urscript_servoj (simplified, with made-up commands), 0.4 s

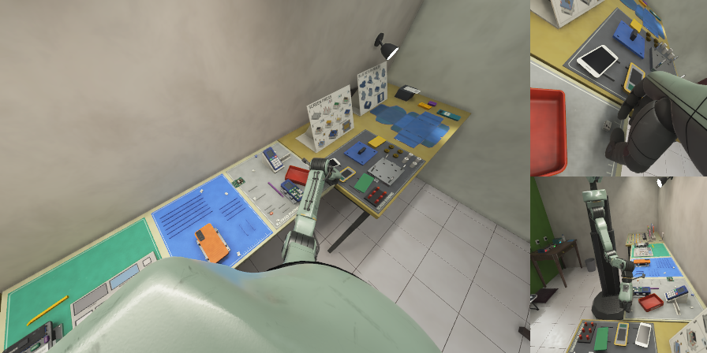R joints -20 28 77 -23 -76 38, 730 169 23, -1 0 -100, 95 -32 -1, 8, tips 22 37 128, 24 76 131, 8 52 90, -14 48 80. Torso joints 614. Base. Head 40 52. Camera 88 49 805, 47 40 -78, 64 -76 0
servoj([-0.3456, 0.4843, 1.3432, -0.3953, -1.3251, 0.6681])
rq_move(238)
set_thumb([0.022, 0.037, 0.128])
set_index([0.024, 0.076, 0.131])
set_middle([0.008, 0.052, 0.090])
set_ring([-0.014, 0.048, 0.080])
set_torso([0.614])
set_base([0.000, 0.000, 0.0000])
set_head([0.7007, 0.9007])

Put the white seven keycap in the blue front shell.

servoj([-0.3427, 0.4868, 1.3239, -0.3955, -1.3025, 0.6742])
rq_move(237)
set_thumb([0.022, 0.036, 0.129])
set_ring([-0.014, 0.048, 0.079])
set_base([0.000, 0.000, 0.0002])
